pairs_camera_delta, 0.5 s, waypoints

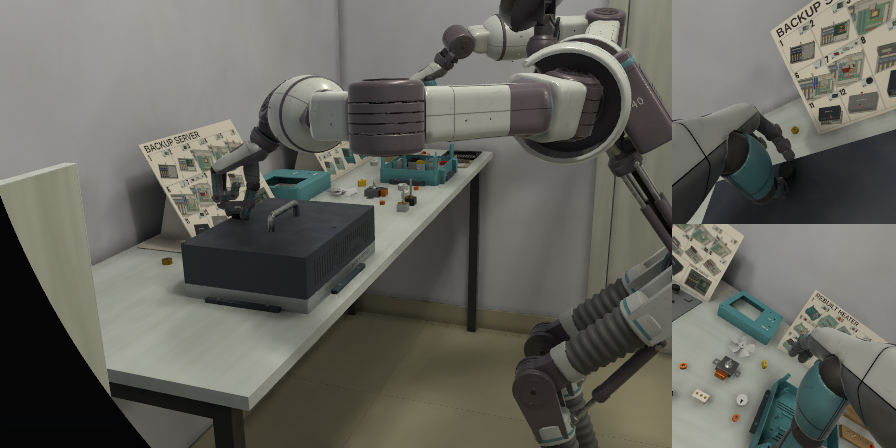R 261 -338 2160, 4 96 29, -92 -8 38, 119, tips 21 -28 143, 30 144 145, 6 145 145. L -221 -32 1540, 0 96 29, 99 4 -12, 9, tips 9 -38 153, 36 -79 155, 9 -55 87. Base. Camera 1325, -4 -96 -29

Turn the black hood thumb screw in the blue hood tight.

R: position x=+0 y=+0 z=+0 rotation rx=-0.2 ry=+0.1 rz=-0.1 thumb thumb_x=+0 thumb_y=+0 thumb_z=+0 index index_x=+0 index_y=+0 index_z=-1 middle middle_x=+0 middle_y=-1 middle_z=+1 | L: position x=+0 y=-1 z=+0 rotation rx=+0.4 ry=-0.1 rz=+0.3 grip=-9 thumb thumb_x=+13 thumb_y=-7 thumb_z=-2 index index_x=-11 index_y=+8 index_z=-2 middle middle_x=+0 middle_y=+0 middle_z=+0 | base forward=+0 left=+0 turn_left=+0.0
